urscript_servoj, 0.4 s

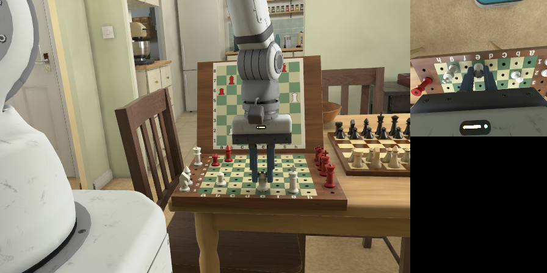R joints 25 45 111 -1 24 -25, 505 -209 810, -1 0 -100, 0 100 0, 19. Torso joints 528. Base. Camera -126 -217 1075, 95 18 -27, 17 -98 -7
servoj([0.4368, 0.7797, 1.9437, -0.0089, 0.4237, -0.4280])
rq_move(211)
set_torso([0.528])
set_base([0.000, 0.000, 0.0000])

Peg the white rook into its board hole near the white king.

servoj([0.4368, 0.8082, 1.9325, -0.0088, 0.4080, -0.4279])
rq_move(255)
